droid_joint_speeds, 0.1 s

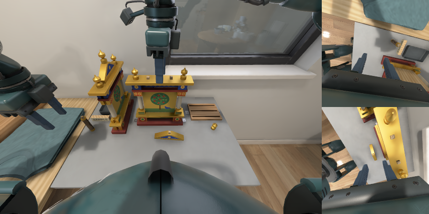R joints 122 14 -93 88 -60 95 -7, 407 0 329, 1 0 -100, 99 -14 1, 42. L joints 116 82 -96 128 -74 103 -41, 317 328 231, 0 0 -100, 100 1 0, 48. Torso joints 304. Base. Head 0 46. Camera 110 0 493, 70 0 -72, 0 -100 0

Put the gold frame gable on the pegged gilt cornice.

[-0.20, 0.43, -0.12, 0.82, -0.23, -0.35, 0.26, 0.62, 0.00, 0.01, 0.00, 0.00, 0.00, 0.00, 0.00, 0.56, 0.000, 0.000, 0.000, 0.00, 0.00, 0.00]
